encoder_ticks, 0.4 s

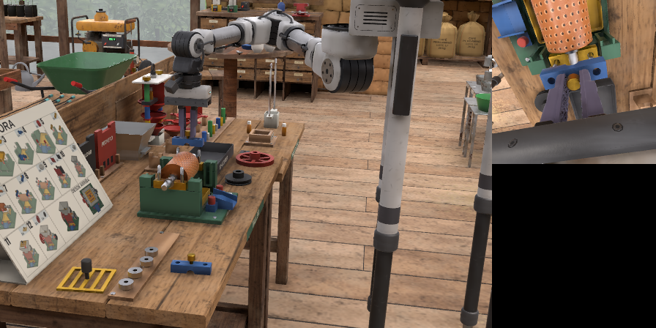R joints 58 100 -87 125 -80 87 -24, 632 34 973, 0 0 -100, 100 1 0, 15. Torso joints 668. Base. Camera 191 1586 1399, 17 -94 -30, -98 -19 2
2709,3184,1055,3467,1133,3033,1777,15,668,0,0,2048

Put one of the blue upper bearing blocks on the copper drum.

2711,3181,1052,3470,1128,3028,1780,0,668,0,0,2048
